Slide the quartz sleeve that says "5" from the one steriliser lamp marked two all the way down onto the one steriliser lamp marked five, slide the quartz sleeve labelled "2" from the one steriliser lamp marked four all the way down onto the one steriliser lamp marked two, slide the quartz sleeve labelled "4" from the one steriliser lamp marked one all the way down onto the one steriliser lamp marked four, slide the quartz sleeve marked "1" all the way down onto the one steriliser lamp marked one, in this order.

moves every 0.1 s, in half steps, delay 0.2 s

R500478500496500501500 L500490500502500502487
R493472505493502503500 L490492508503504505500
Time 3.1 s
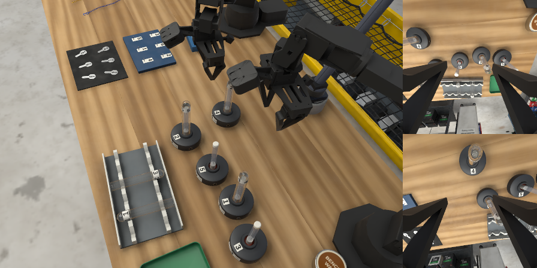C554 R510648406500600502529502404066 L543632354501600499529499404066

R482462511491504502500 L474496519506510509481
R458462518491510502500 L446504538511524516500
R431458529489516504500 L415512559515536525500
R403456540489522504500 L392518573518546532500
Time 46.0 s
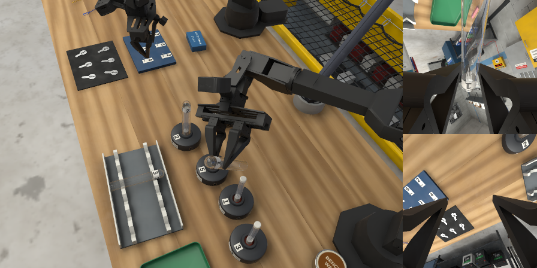C554 R469648427501600501495501400066 L514634323479547414580458457022

L557468523467530575500
L550480524473530564500
L537494521479524547500
L525504517484518531500
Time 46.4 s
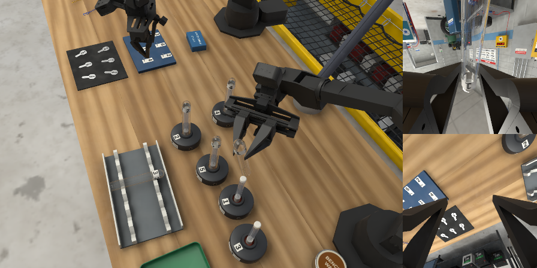C554 R469648427501600501495501400066 L524629326454506411588488454022

L515506509490510518500
L507506505
L502502502
hold
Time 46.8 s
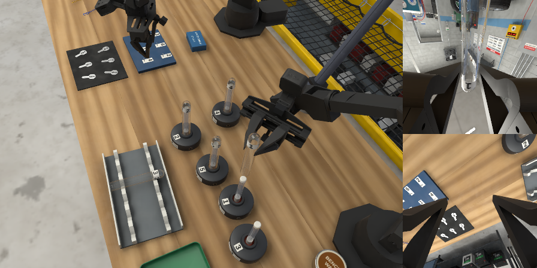C554 R469648427501600501495501400066 L529630329445487417583501445022

hold
hold
L502500500
L504508499
L505516497
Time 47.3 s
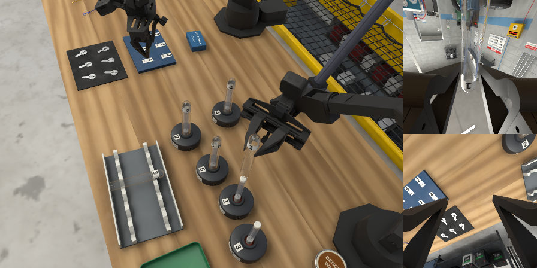C554 R469648427501600501495501400066 L529631329445486418583501444022

L507524497500500502500
L504530499
L504534501500500502500
L502544500
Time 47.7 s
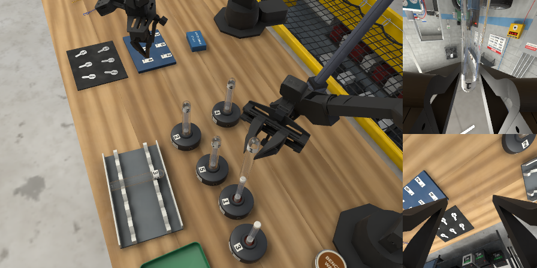C554 R469648427501600501495501400066 L529633328445486418583501444022

L502554500
L500566500
L498572498
L500578498
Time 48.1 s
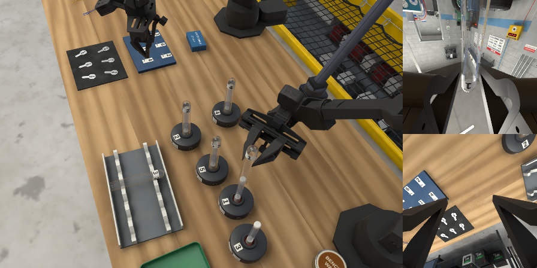C554 R469648427501600501495501400066 L529640328445485418583502444022

L500576498
L500568498500498502500
L500556502
L500540502
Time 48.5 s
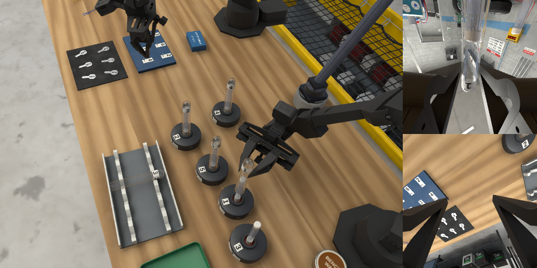C554 R469648427501600501495501400066 L529651328445485418583502444022

L497524504
hold
hold
hold
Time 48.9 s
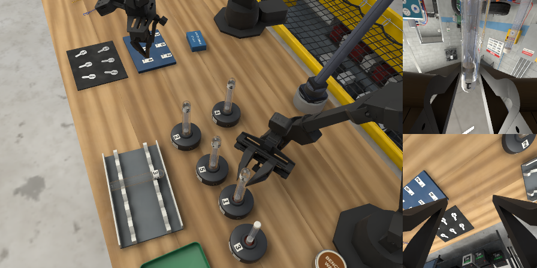C554 R469648427501600501495501400066 L530661328446484418583501445022

hold
L497496506504502503500
L497496507502502502500
L497500507
L497504507502502502500
L497508507
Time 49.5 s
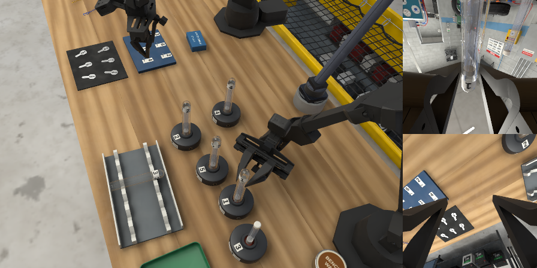C554 R469648427501600501495501400066 L530662328446484418583501445022

L497510506
L497510506
L497508504
hold
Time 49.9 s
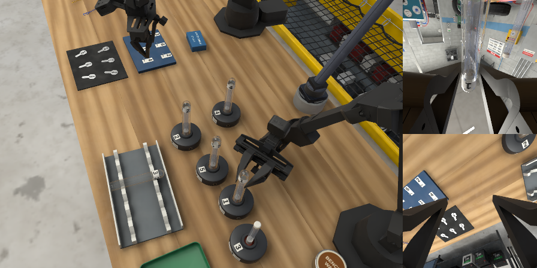C554 R469648427501600501495501400066 L530664328445484418583501444022

hold
hold
L497498504502500502520
hold
hold
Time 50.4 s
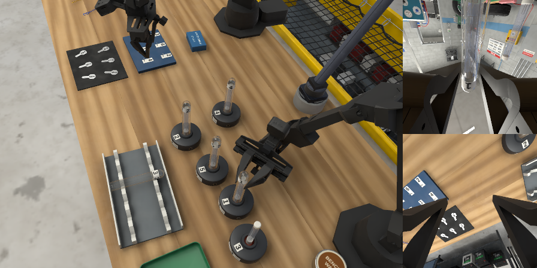C554 R469648427501600501495501400066 L530665328445484418583501444022

hold
hold
hold
hold
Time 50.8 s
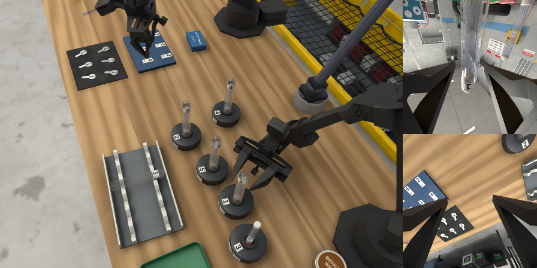C554 R469648427501600501495501400066 L530665328445484418583501444042

hold
hold
hold
hold
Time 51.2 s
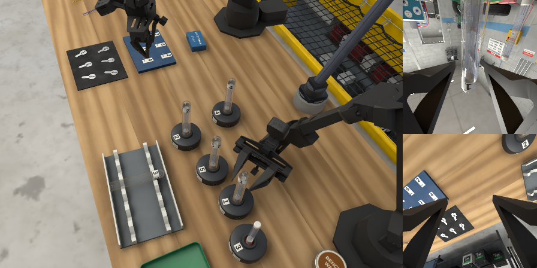C554 R469648427501600501495501400066 L530665328445484418583501444042

hold
L498480500
L500466498503502505500
L500446498
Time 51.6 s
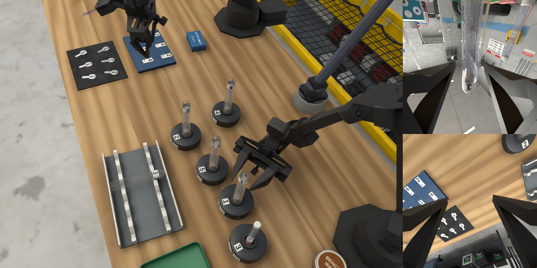C554 R469648427501600501495501400066 L530665328445484418583501444042

L501428496
L500414498
L500406500505500505500
L500400500
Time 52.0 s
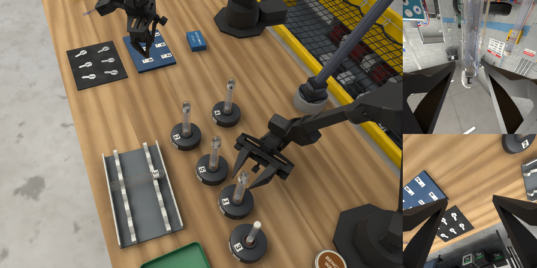C554 R469648427501600501495501400066 L529661328444484418583501444042

L498398500
L498398500
L498400500
L498414500507500507500
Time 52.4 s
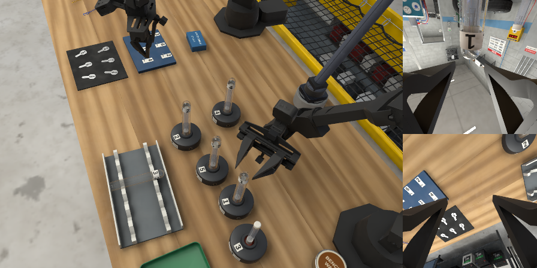C554 R469648427501600501495501400066 L529649328444485418583500444042

L498432500
L498452498
L500466498
hold
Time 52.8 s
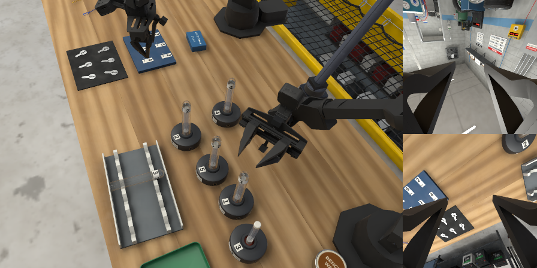C554 R469648427501600501495501400066 L529638329444486418582500443042

L500476498505500507500
L500478498
hold
hold
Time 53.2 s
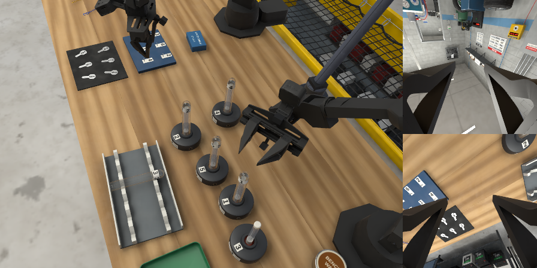C554 R469648427501600501495501400066 L529636328444486418582501443042

hold
hold
hold
hold
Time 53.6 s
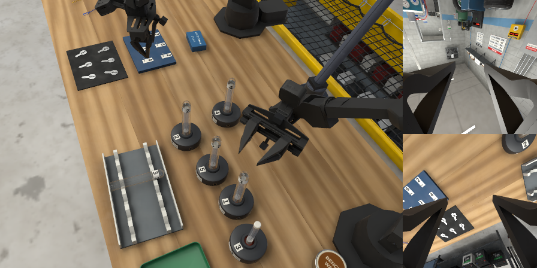C554 R469648427501600501495501400066 L529636328444486418582501443042

hold
hold
hold
hold
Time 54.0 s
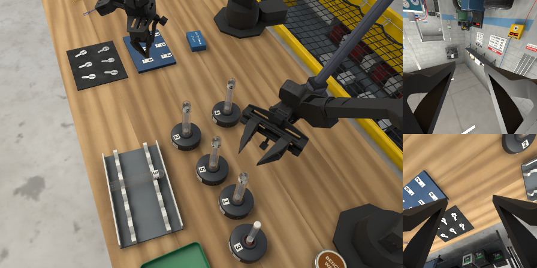C554 R469648427501600501495501400066 L529636328444486418582501443042

done
